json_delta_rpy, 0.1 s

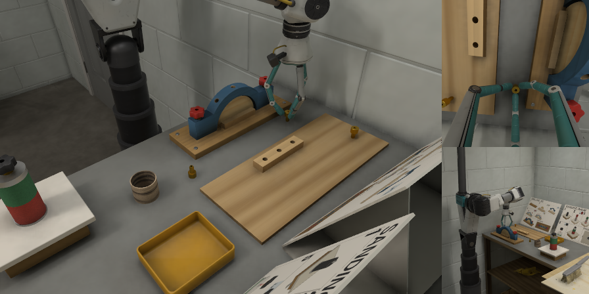R 489 268 29, 0 0 -100, -97 26 0, 18, tips 0 -14 200, 14 8 199, -14 8 199. Camera 1062 -261 517, -69 39 -62, 52 85 -4

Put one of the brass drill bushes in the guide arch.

{"arm": {"grip": 0.00, "index": {"index_x": 1.7, "index_y": 1.1, "index_z": 0.6}, "middle": {"middle_x": -1.7, "middle_y": 1.1, "middle_z": 0.7}}}
